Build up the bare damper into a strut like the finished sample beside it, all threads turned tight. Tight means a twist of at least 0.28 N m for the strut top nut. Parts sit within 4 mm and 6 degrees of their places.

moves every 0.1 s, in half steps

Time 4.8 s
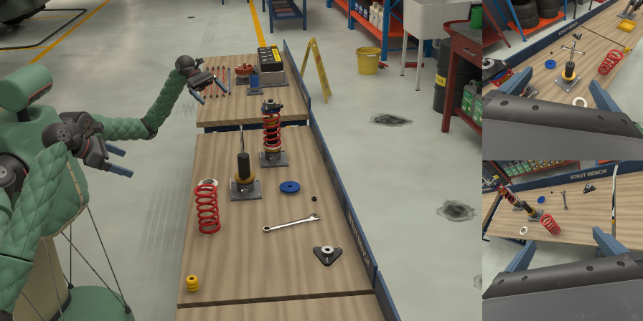C527 R400665584571560536536513408110e321715481 L457676751559550436421517441110e357742837

R496498499 L496496499
B499503500
B496511500
B493521500
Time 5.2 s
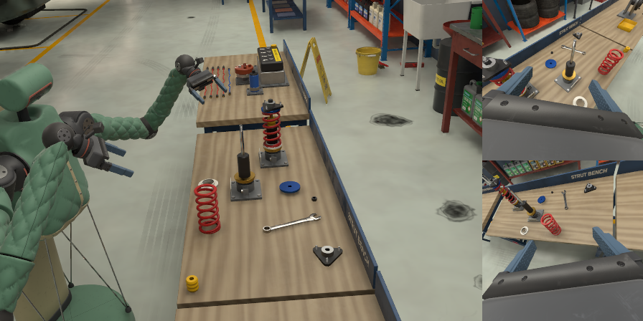C527 R399665586571560536536513408110e321715482 L456676754559550436421517441110e357742839

B490532501
B487541501
B484549501
B482555501
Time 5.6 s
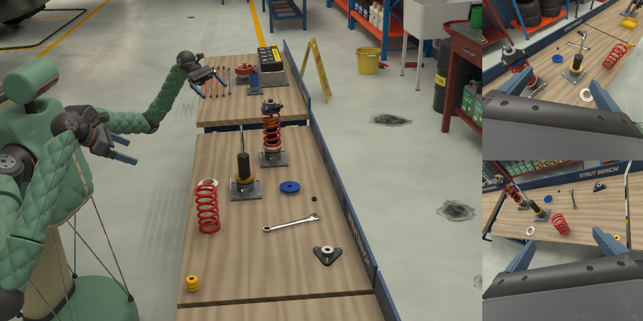C527 R399665607571561536536513408110e321715500 L456676774559550436421516440110e356742857

B480558502
B480560502
B481558502
B481557501
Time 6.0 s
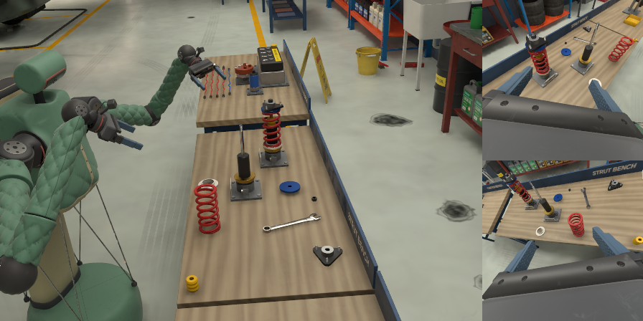C527 R399665633571561537537513408110e321715526 L454676801559550436422516440110e354742883

B483552501
B486544501
B489535502
B492524501
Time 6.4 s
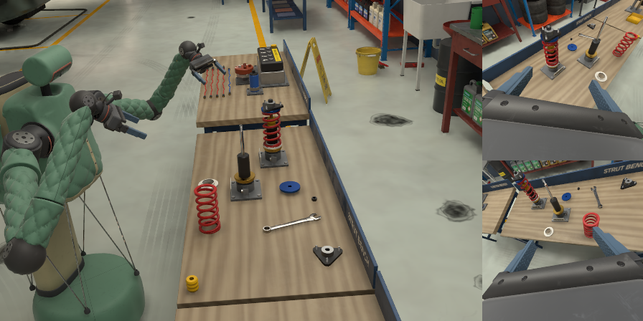C527 R398665652571561537537513408110e320716546 L453676820559550437422516440110e353741903

B495513500
hold
R497498495
hold
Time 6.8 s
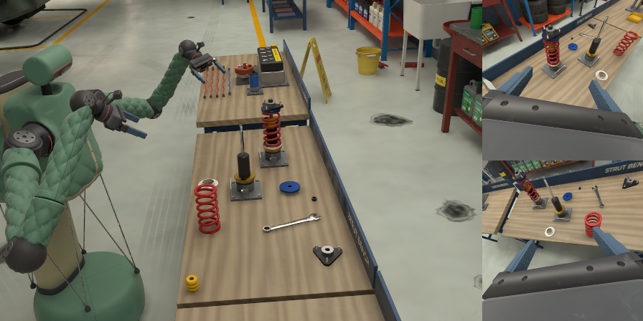C527 R398665653571561537537513408110e319716549 L453676821559550437422517440110e353741907

hold
hold
hold
hold
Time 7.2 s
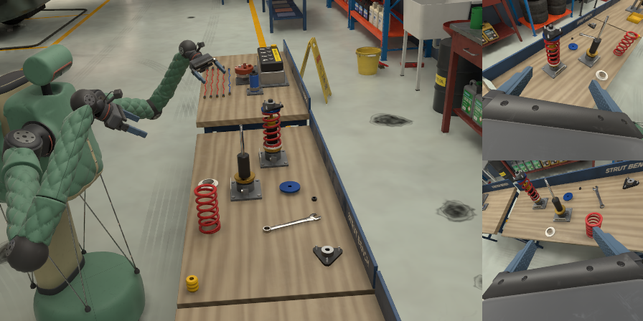C527 R398665654571561537537513408110e321715549 L453676822559550437422516440110e353742906

hold
R504500509500498500500
R513502525
R528506551498494498500
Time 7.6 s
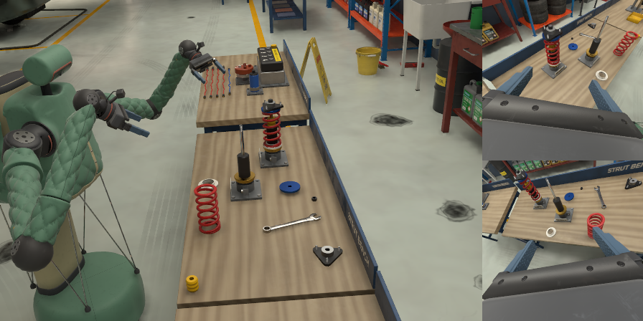C527 R400665657570561537538513408110e324716551 L453676822559550437422516440110e353742906

R540510570498490498500
R549512584498488498500
R552512591498490498500
R556512594498490498500
